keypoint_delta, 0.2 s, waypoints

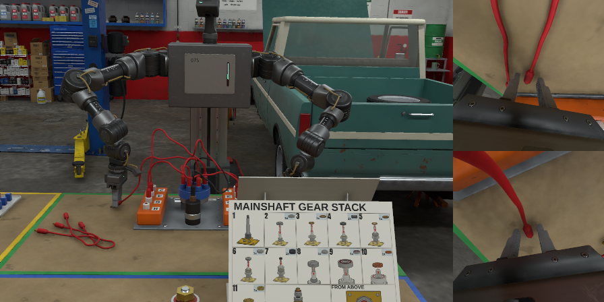R -409 671 1688, -5 100 0, -9 -1 -100, 34. L 199 674 1714, -46 86 20, -39 0 -92, 34. Base. Camera 697, 1 26 96, 100 -2 0

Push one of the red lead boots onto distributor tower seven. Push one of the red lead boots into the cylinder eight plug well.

R500500500501500500501500500 L501506500499500501499500501 B500500500
